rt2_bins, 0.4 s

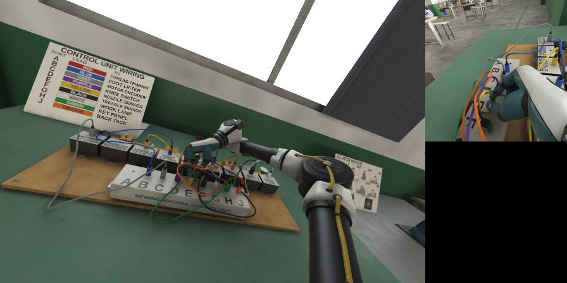R 464 -361 95, -48 54 -69, 70 71 7, 0, tips 19 38 124, 19 54 125, 6 44 67, -9 40 60, -21 40 54. Base. Head -52 10. Camera 265 -77 373, 48 -78 -41, -72 -61 33

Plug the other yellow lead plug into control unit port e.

0 128 128 125 128 128 128 255 128 128 128 128 128 128 128 128 126 128 129 126 128 129 127 128 128 128 128 128
